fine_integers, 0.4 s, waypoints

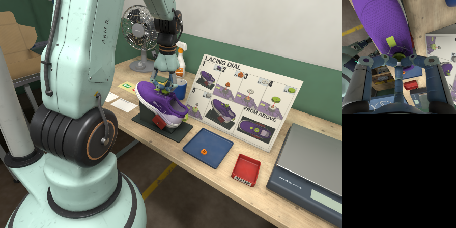R 409 100 186, 1 -1 -100, 67 -74 1, 9, tips 0 -12 132, 11 6 132, -11 6 132. Base. Camera -149 -314 572, 67 45 -59, 60 -80 6
40888,9962,18620,29244,11259,65,872,0,-1210,13153,1055,644,13190,-1122,579,13158,0,0,0

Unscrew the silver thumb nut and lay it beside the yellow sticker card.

40933,10012,18560,21590,22747,12,0,0,-588,12784,56,39,12399,-179,117,12506,29,17,0
